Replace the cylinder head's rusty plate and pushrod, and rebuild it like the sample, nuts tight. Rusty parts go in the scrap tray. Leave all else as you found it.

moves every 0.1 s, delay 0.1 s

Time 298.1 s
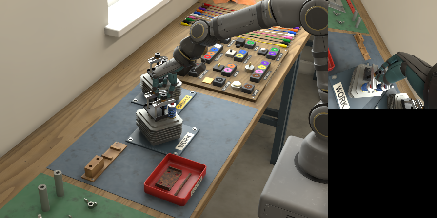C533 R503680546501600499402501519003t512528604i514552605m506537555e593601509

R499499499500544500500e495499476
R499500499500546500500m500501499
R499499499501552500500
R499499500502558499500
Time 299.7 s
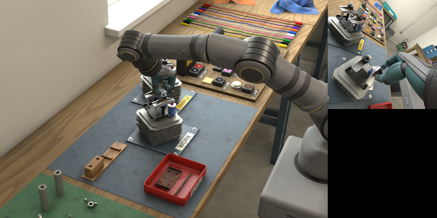C533 R503680545500600500584500554004t512527604i514551605m506538553e555627500

hold
R500499501500495500500t503512496i501489496
R500499501500487500500t500504499i500497499
R500499501500469500500t500499500i500501500
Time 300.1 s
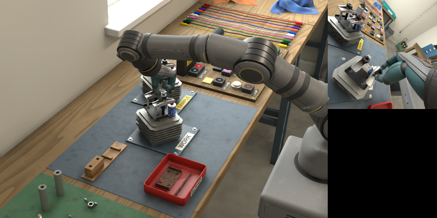C533 R503680545500600500583500556005t513527604i513552605m506538553e555626499

R500499501500451500500t500499500i501501500
R500499501500438500500t500498500i501502500
R501499500500434500500t500498500
R501500500500433500500t500495500i500505500m500500502
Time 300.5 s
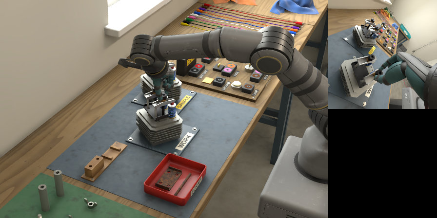C533 R503679546500600500540500592009t513524605i514554605m506538553e569613494

R501500500500433501500t499495500i499504500m500499505
R500500500500433501500t500497500m500500505
R500500500500434501500m499500505
R500500500500441500500m499500505
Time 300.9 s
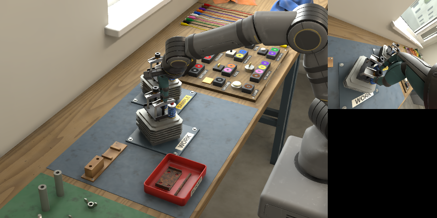C533 R503680545500600500461500592015t513520605i513558605m506537558e586603499

R500499501500448500500m500499503
R500499502500454500500m500500502
R500499502500456501500m500500501e509499521
R500499502500456501500
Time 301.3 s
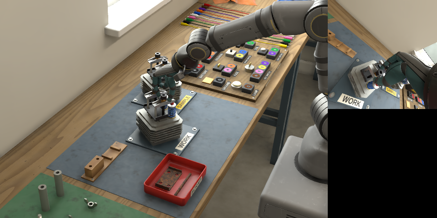C533 R503680545501600500414501551015t513520605i513559605m505536562e592601505

R499499502499455500500
R498499501499448500500e492507530
R498499500499441500500
R499499501499435501500
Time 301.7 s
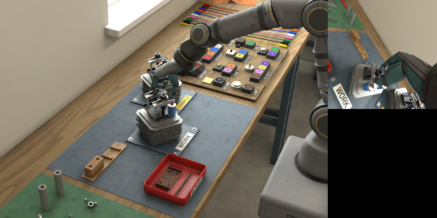C533 R503680545501600501400501498015t513520605i513559605m505536562e590603514

R500499500499432501500
R500500500499432501500
R500500501499432500500
R500501501499433500500
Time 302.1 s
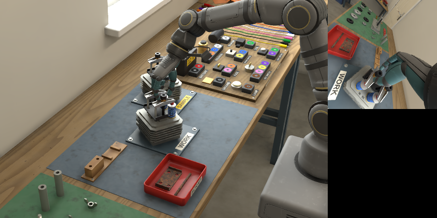C533 R503679545500600500432500426015t513520605i513559605m505536562e581613529

R500501501500434500500
R501501501500443500500
R501500501500455500500
R501499500500473499500
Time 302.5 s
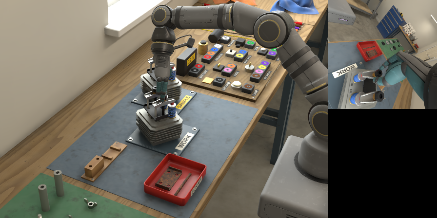C533 R503680546499600500501500400015t513520605i513559605m505536562e567628535

hold
hold
hold
R500500501500500500500
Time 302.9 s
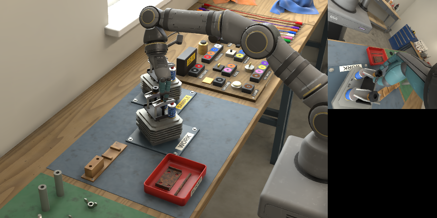C533 R503679546500600500518500402015t513520605i513559605m505536562e564631535

hold
hold
R500499500500498500500t500503500i500498500
R500499500500496500500t500506500i500495500
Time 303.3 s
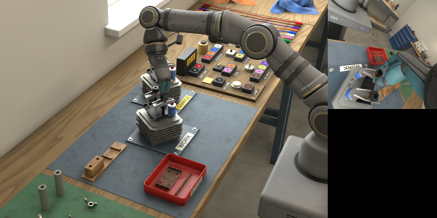C533 R503679546500600500519500402014t513520605i513558605m505536562e564632535

R500500500500497500500i500495500
R500500500500502500500t500505500i500495500
R501500500500512500500t500505500i500494500
R501499500500523500500t500505500i500494500
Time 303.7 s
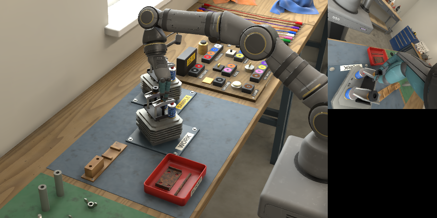C533 R503680545500600500517500401006t513526605i513553606m505536562e564631535

R501499501500539500500t500504499i500497499
R500499500500553500500t501510497i501491497m500500499
R500499500500562500500t502516494i502486494m500500497
R500499500500565500500t503517494i503484494
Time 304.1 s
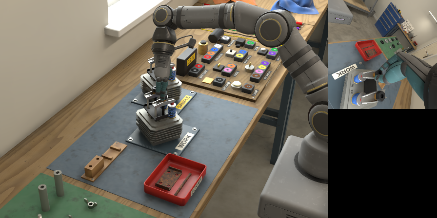C533 R503680545501600500462500407005t512527605i513551605m505537561e576618533

R500499500500565501500t503518494i503483494m500500497
R501499500500566501500i503484494m500500497
R501499500500566500500
R501500500500564500500m500500497
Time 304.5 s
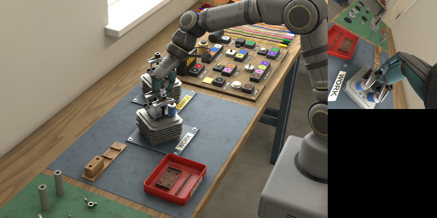C533 R503680546500600500407500462004t511527605i514551605m505537557e588605520

R501500500500558500500
R501500500501552500500e510491467
R500500500501547500500t505517494m500500498
R500500499501544500500e499498475
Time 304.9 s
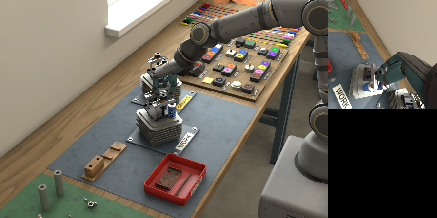C533 R503680546500600500404500528003t512528604i514552606m505537555e593601508

R499500500500543500500
R499500499500544499500m500501498
R499500500501550499500e481505481
R499499500502557499500
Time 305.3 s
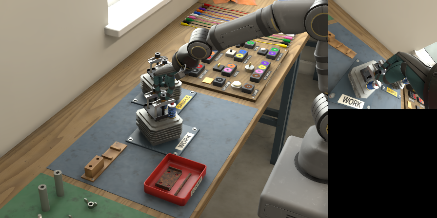C533 R503680545500600498432501573004t512528604i514552606m505538553e590602502

R499499500502562499500
R499499501502565499500
R499499501501566499500
R499499501501566498500
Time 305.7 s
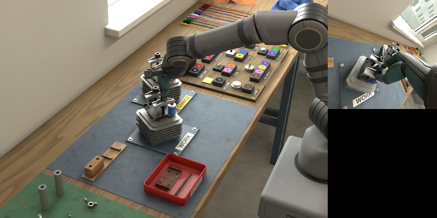C533 R503680546499600499501501600004t513527605i514551606m505538552e576607496

R499499500501566498500
R499499500501564498500
R499500500501555499500
R500500500500543499500
